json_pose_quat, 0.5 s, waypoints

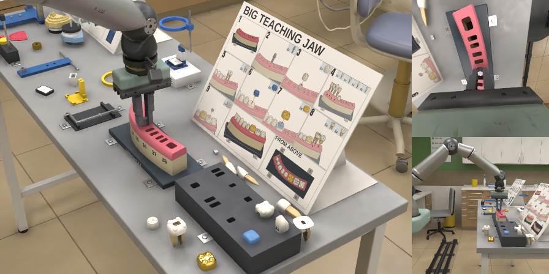R 629 112 88, 0 1 -100, -100 8 0, 11. Camera 112 -910 809, 46 69 -56, 83 -55 0
{"arm": {"position": [0.629, 0.112, 0.088], "rotation": [0.002, -0.679, 0.734, 0.003], "gripper": 0.011}}

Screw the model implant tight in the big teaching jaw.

{"arm": {"rotation": [-0.003, -0.240, 0.971, 0.002], "gripper": 0.000}}
